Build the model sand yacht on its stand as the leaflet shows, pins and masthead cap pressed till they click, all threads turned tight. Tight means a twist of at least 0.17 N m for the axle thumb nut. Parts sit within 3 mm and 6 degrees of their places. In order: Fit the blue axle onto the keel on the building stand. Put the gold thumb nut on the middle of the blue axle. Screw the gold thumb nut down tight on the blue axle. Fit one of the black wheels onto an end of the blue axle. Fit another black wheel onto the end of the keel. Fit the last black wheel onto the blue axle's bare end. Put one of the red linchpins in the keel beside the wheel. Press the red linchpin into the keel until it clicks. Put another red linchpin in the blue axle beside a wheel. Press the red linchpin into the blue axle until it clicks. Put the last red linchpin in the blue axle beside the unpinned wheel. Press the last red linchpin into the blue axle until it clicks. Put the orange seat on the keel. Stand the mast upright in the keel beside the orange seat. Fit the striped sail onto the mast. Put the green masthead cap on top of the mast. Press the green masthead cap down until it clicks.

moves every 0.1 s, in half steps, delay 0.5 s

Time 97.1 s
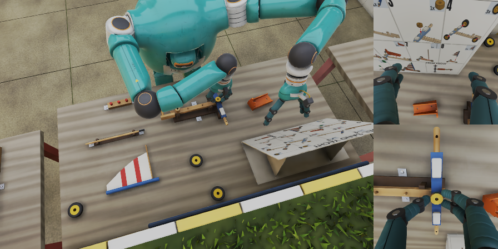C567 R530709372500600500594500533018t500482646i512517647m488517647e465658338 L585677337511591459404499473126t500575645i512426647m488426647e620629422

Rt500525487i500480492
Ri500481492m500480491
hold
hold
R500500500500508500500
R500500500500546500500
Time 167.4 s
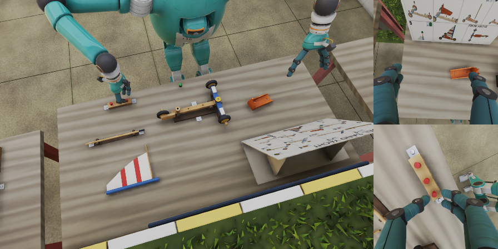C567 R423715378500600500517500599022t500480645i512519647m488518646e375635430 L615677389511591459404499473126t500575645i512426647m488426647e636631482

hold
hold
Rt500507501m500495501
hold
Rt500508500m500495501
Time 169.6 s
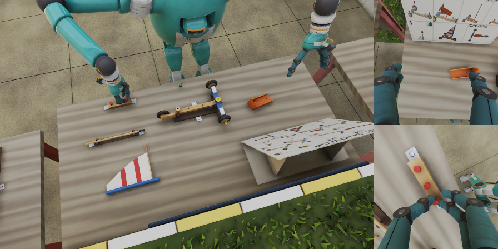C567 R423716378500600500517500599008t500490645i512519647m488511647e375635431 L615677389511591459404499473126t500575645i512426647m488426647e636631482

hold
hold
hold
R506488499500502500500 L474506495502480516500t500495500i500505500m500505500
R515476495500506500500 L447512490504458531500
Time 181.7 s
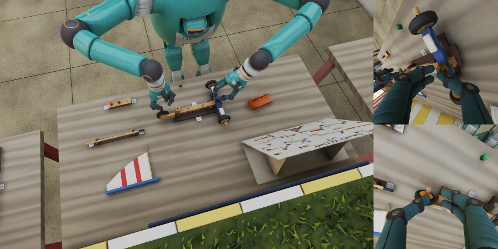C567 R471705362507600500576495564021t500480645i512518647m488518646e401641396 L530706374445582484582549470003t500510644i512490647m488490647e614640434

R500526500t500498502
R500524500
R502528501t500497502
R501502498501500498500t500496502
R501500498503500499500t500495503
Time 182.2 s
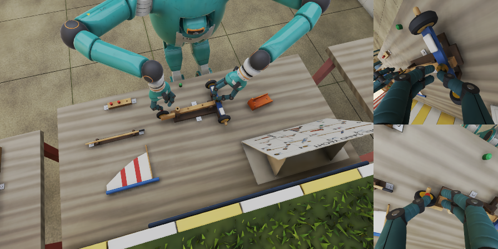C567 R471707362506600500576495564019t500482644i512518647m488518646e401641395 L530706374445582483582549470003t500510645i512490647m488490647e614640434

Rt500495502 L497520508t500510505
R500504500t500496502 Lt500511505
hold
hold
R500498500t500497501
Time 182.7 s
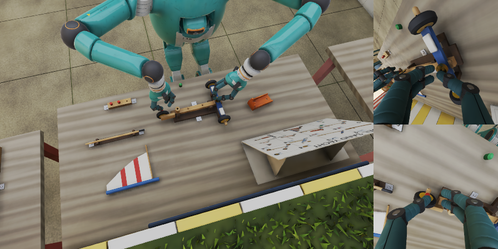C567 R471706362506600499577496564020t500481645i512518647m488518646e401642395 L530706374445582483582549470003t500510644i512490647m488490647e614640434

R500492500
R498484499501498498500
R499476497t500501499
R501468498t500502499 Lt500512504
R500466500t500502499
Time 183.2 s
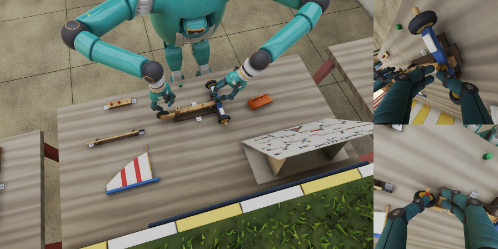C567 R471706362506600500577496564022t500480646i512518647m488518646e401641395 L530706374445582483582549470003t500510645i512490647m488490647e614640434

R498478499
hold
R501500498
hold
hold
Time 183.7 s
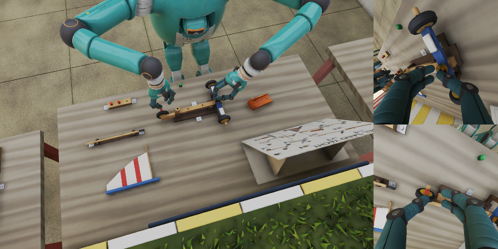C567 R471699362507600500576495565022t500479646i512518647m488518646e401639396 L530706374445582483582549470003t500510645i512490647m488490647e614640434

hold
R475504505502514501500i500501500m500501500
R452510512502530501500 Lt500512504
R430514517502542504500
R418516521502548504500 L496520507
R409516522503554502500
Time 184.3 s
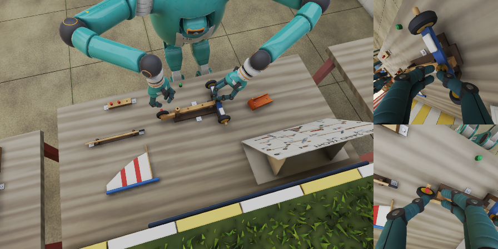C567 R471698362507600500576495565022t500480646i512518647m488518646e401639396 L530706374445582483582549470003t500510645i512490647m488490647e614640434

R407518523503556502500
R404518524504558505500
R404518524502558504500
R404518524502558504500
R405518522502558504500
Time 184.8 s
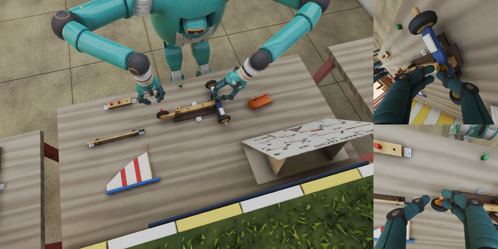C567 R455701367505600499593496536022t500480646i512519647m488519646e388638408 L530706374445582484582549470003t500510645i512490647m488490647e614640434

R416522520502550504500
R430526517501542503500
R457534511501526503500
R483538504
R497528498500502500500
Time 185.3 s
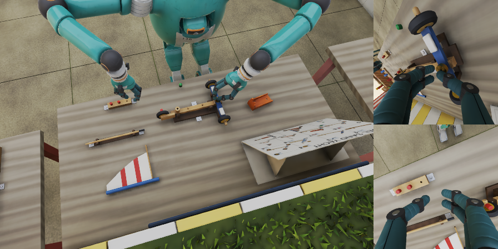C567 R429705374502600500598498482022t500480646i512519647m488519646e376635428 L530706374445582484582549470003t500510645i512490647m488490647e614640434

R499510497
hold
hold
hold
R501512498
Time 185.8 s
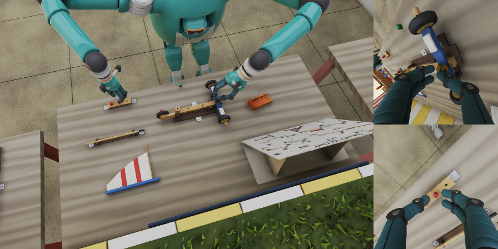C567 R416713377500600500591501458022t500480646i512519647m488519646e374634434 L530706374445582484582549470003t500510645i512490647m488490647e614640434

R503522499
R503528499
R501524498
R500516500
hold
hold
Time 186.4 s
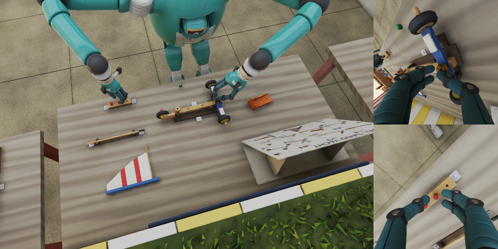C567 R416716377500600500590500457022t500480646i512519647m488519646e374634433 L530706374445582484582549470003t500510645i512490647m488490647e614640434

hold
Rt500508500m500495501
hold
Rt500508500
Rm500494500
Rm500493499
hold
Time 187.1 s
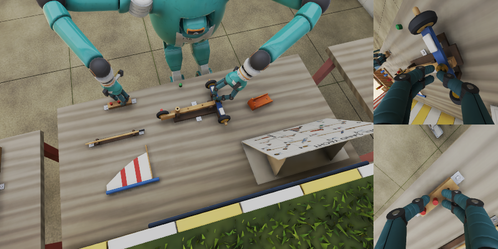C567 R416719377500600500590500457022t500480646i512519647m488519646e374635432 L530706374445582484582549470003t500510645i512490647m488490647e614640434

Rt500501499m500493498
Rt500502498m500492498
Rt500503498m500492498
Rt500505498m500492498
Rt500506498m500491497
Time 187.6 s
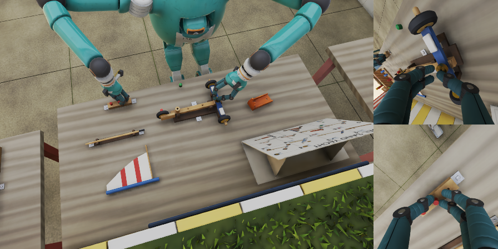C567 R416719377500600500591500457010t500488646i512519647m488511647e374635432 L530706374445582484582549470003t500510645i512490647m488490647e614640434

Rt500508497m500491496
R498498499
R498488499
R499476497
R504468493
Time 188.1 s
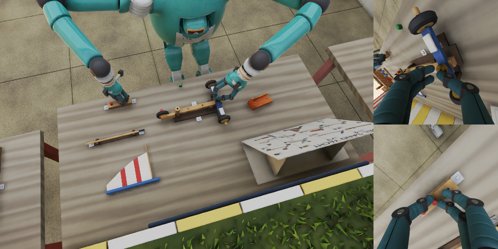C567 R416719377500600500591500457009t500488646i512519647m488509648e374635432 L530706374445582484582549470003t500510645i512490647m488490647e614640434

R508466488
R514474483
R519484479
R514494485
Lt500512505
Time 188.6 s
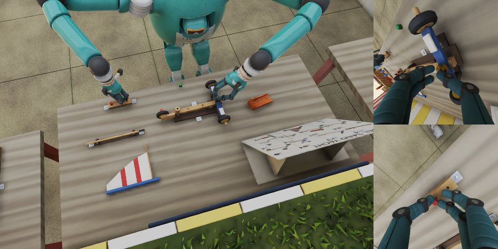C567 R416716377500600500591500457008t500489645i512519647m488509647e374634433 L530706374445582484582549470003t500510645i512490647m488490647e614640434

hold
R498500499
R500498500
R506488502500496500500
R517480504500494500500 Lt500512504
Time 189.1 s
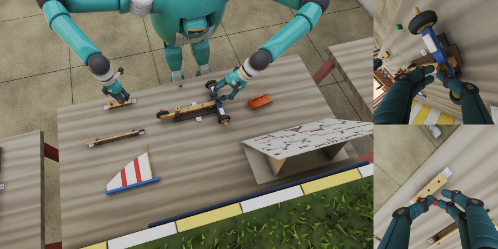C567 R420711373500600500590500457008t500489645i512519647m488509647e375635430 L530706374445582484582549470003t500510645i512490647m488490647e614640434

R541480510501486498500
R566486516501478498500
R586490525500472500500
R599490528498468499500e525504450
R605488529499466497500
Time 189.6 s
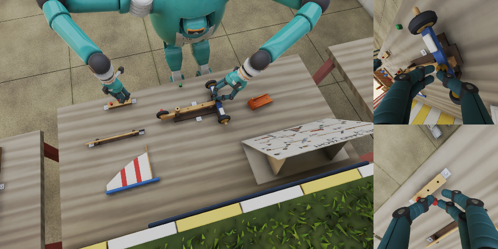C567 R421708374500600500591500459008t500489645i512519647m488509647e375634430 L530706374445582484582549470003t500510645i512490647m488490647e614640434

R606486528499466497500
R605490529501466498500 Lt500512504
R603488528499466497500
R606488528499466497500e573498428
R605488529499466497500
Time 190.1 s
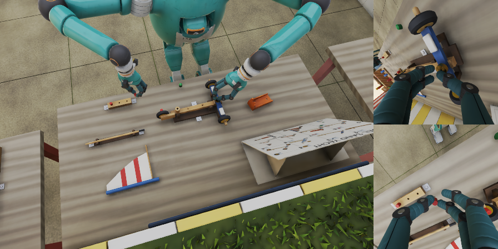C567 R445704380501600499599499485008t500489645i512519647m488509647e381636418 L530706374445582484582549470003t500510645i512490647m488490647e614640434

R605488529498464499500
R603488528498466499500
R606488528499466497500
R606488528498466496500
R606488528497466498500e608494465
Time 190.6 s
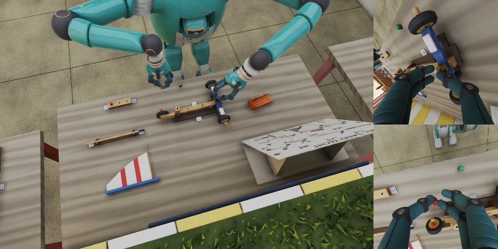C567 R474701388503600499599497517008t500489645i512519647m488509647e399637398 L530706374445582484582549470003t500510645i512490647m488490647e614640434

R604488527497466498500e610490473
R598492525499468497500e601494484
R585500524499472497500
R553518513498482499500
R523536505498492499500
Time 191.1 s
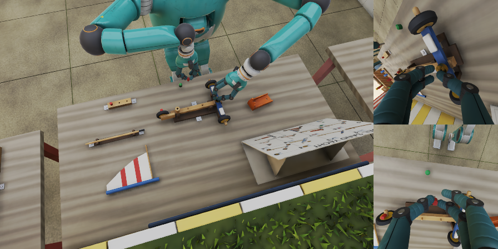C567 R503698396505600498588497547008t500489645i512519647m488509647e427637384 L530706374445582484582549470003t500510645i512490647m488490647e614640434

R504528500501498498500
R500512500
Lt500513504
hold
hold
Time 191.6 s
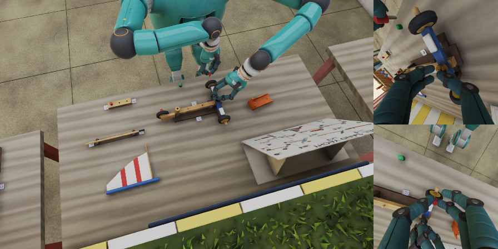C567 R521700401506600498576497564008t500489645i512519647m488509647e447638382 L530706374445582484582549470003t500510645i512490647m488490647e614640434

R501504498
R502508497498500499500
R502512497 Lt500512504
R502512497
R502510497499500502500
R502508497
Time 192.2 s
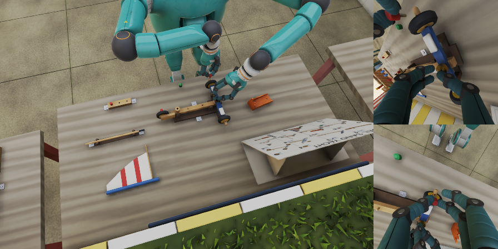C567 R522702401506600499576496565008t500489645i512519647m488509647e447639381 L530706374445582484582549470003t500510645i512490647m488490647e614640434

R503508499
R501510498
R501510498
R501510498
R501510498 Lt500512505
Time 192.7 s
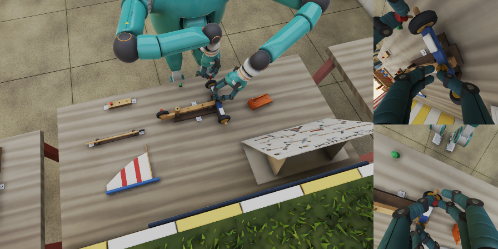C567 R522705400506600497576497565008t500489645i512519647m488509647e448640381 L530706374445582484582549470003t500510645i512490647m488490647e614640434

R501510498
R500510500
R498512499t500500501m500498499
Rm500497498
hold
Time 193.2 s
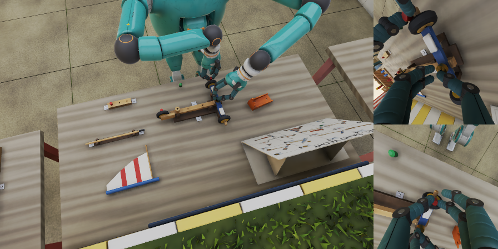C567 R523707400506600497576497565008t500489645i512519647m488509647e448642381 L530706374445582484582549470003t500510645i512490647m488490647e614640434

Rt500502500m500495497
Rt500504499m500494497
Rt500503499m500495498
Rt500501500m500499500
Rt500499500i500501500m500501500 Lt500512504
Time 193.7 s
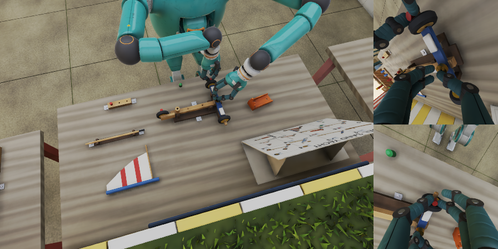C567 R522709400506600497576497565010t500488646i512519647m488509647e448643381 L530706374445582484582549470003t500510645i512490647m488490647e614640434

Rt500497500i500503500m500503500
Rt500496500i500504500m500504500
Rt500495500i500505500m500505500
R501500498t500494499i500503500m500507500
Rt500496499i500499500
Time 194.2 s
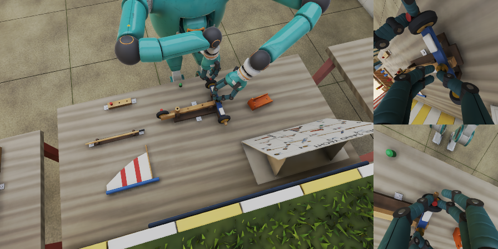C567 R522709400506600497576497565010t500487647i512519647m488510647e448643381 L530706374445582484582549470003t500510645i512490647m488490647e614640434

Ri500496500
Ri500494500
Ri500496500
hold
R500498500
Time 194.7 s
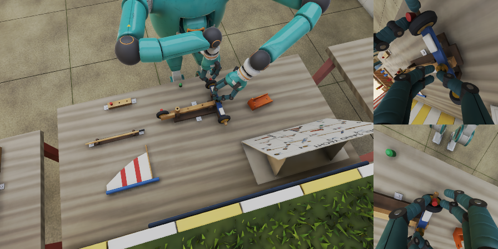C567 R522709400506600497576497565023t500481646i512524647m488517646e448643381 L530706374445582484582549470003t500510645i512490647m488490647e614640434

R500486500
R502474501
R517478504
R531486508
R525496506
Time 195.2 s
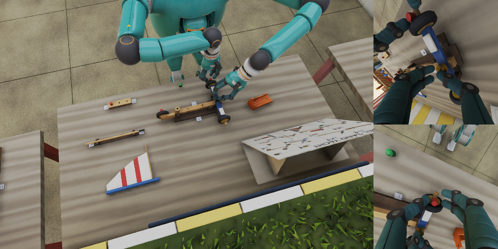C567 R523709400506600497576497565022t500480646i512519647m488519646e448643381 L530706374445582484582549470003t500510645i512490647m488490647e614640434

hold
R500500500
hold
hold
hold
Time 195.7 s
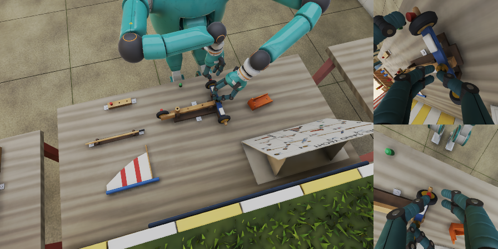C567 R527704401506600497576497565022t500480646i512519647m488519646e453641381 L530706374445582484582549470003t500510645i512490647m488490647e614640434

R498504499
R498508499
R500510500
R500512500
R500512500
R500516500
R500518500
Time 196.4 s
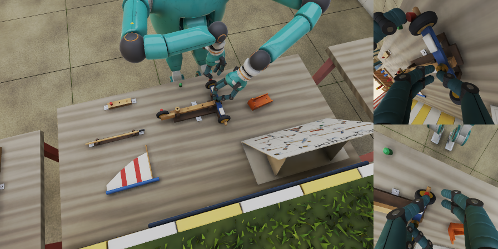C567 R527705402506600497576497565022t500480646i512519647m488519646e453641381 L530706374445582484582549470003t500510645i512490647m488490647e614640434

R498518499
R498518499
R498520499
R500524500t500497502
R500528500
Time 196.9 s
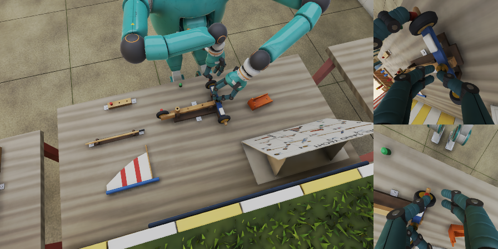C567 R527707402506600497576497565020t500481645i512519647m488519646e453642381 L530706374445582483582549470003t500510645i512490647m488490647e614640434

R501500498t500495503
R501500498503500499500
Rt500495503
Rt500498501
Rt500498501
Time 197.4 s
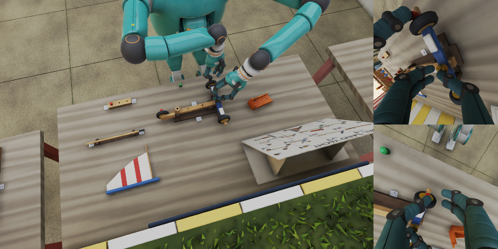C567 R527707402506600496576498565018t500483644i512519647m488519646e453642381 L530705374445582483582549470003t500510645i512490647m488490647e614640434

hold
R498502499
R498496499
R500488500
R500480500t500500499
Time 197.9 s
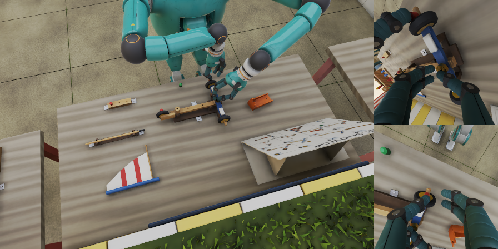C567 R527706402506600497576498565021t500480646i512519647m488519646e453642381 L530706374445582483582549470003t500510645i512490647m488490647e614640434

R500474500t500501499
R501468498t500502499
R501470498 Lt500511505
R499482497
R498496499
hold
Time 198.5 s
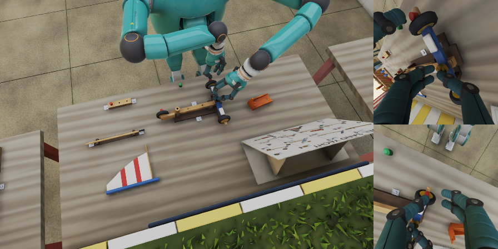C567 R527703402506600497576497565022t500479646i512519647m488519646e452640381 L530706374445582484582549470003t500510645i512490647m488490647e614640434

Lt500512504
R489502495500498500500t500499500
R463504491500494500500
R436506485500490500500
R414508478502486501500
R402508475501484503500
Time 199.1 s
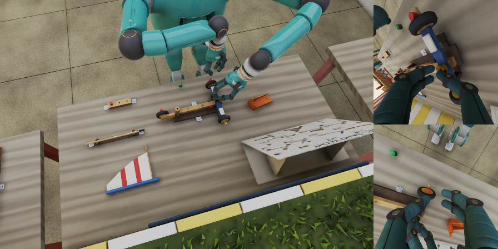C567 R527698402506600497576497565021t500480646i512519647m488519646e452638382 L530706374445582484582549470003t500510645i512490647m488490647e614640434

R396508473501482503500
R396510473501482503500e391500529
R393510474501484503500e387494542 Lt500513504
R393510474501482503500
R396510473502482501500
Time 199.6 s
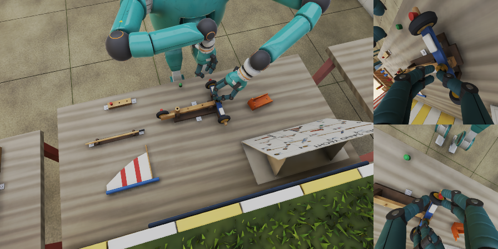C567 R512700398506600498570497571022t500479646i512519647m488519646e433640382 L530706374445582483582549470003t500510645i512490647m488490647e614640434

R394510472502482501500
R394508472501482503500
R393508474501482503500
R396510473499482502500 Lt500512504
R397510472499482502500
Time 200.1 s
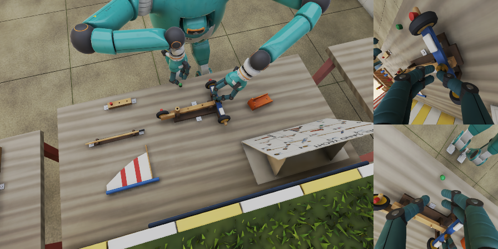C567 R483702392504600499558499582022t500479646i512519647m488519646e403640395 L530706374445582484582549470003t500510645i512490647m488490647e614640434

R392510471501482503500
R394508472501484503500
R396508473499482502500
R396510473499482502500
R394510472499482502500
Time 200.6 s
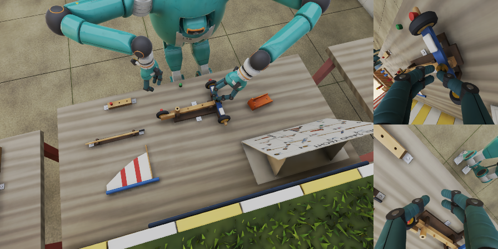C567 R453704385503600499544499590022t500479646i512519647m488519646e382637416 L530706374445582484582549470003t500510645i512490647m488490647e614640434

R397512472501482503500
R406514475501484503500e492498528
R428522479499488502500e494502517
R462534490e498504503
R486538496499496502500
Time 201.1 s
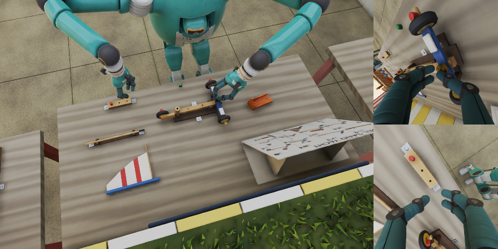C567 R424706378502600500529500596022t500479646i512519647m488519646e374633434 L530706374445582484582549470003t500510645i512490647m488490647e614640434

R498522499
R499506497
hold
hold
R500510500500502500500
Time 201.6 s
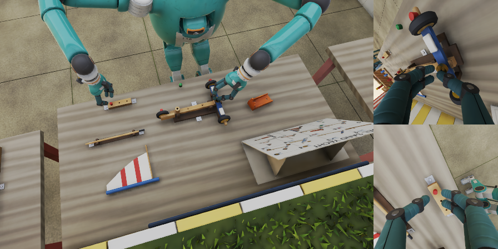C567 R405713374501600500518500598022t500479646i512519647m488519646e373633437 L530706374445582484582549470003t500510645i512490647m488490647e614640434

R497520501
R497524501
R500522500
R500514500
R501506498
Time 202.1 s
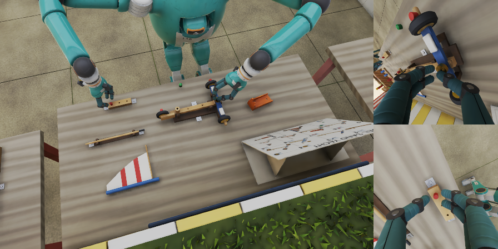C567 R405715373500600500518500598022t500479646i512519647m488519646e373633436 L530706374445582484582549470003t500510645i512490647m488490647e614640434

hold
hold
Rt500507500m500495501
hold
Rt500508500m500495501
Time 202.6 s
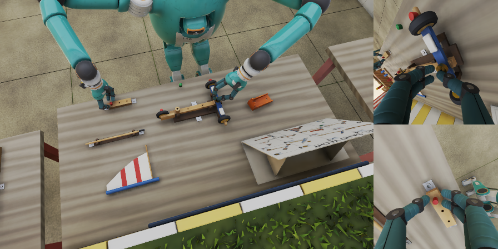C567 R405719374500600500518500598022t500479646i512519647m488519646e373633435 L530706374445582484582549470003t500510645i512490647m488490647e614640434

Rt500505500m500494500
Rm500494499 Lt500512505
Rm500495499
Rt500502500m500492498
Rt500503499m500491497
Rt500505498m500490496
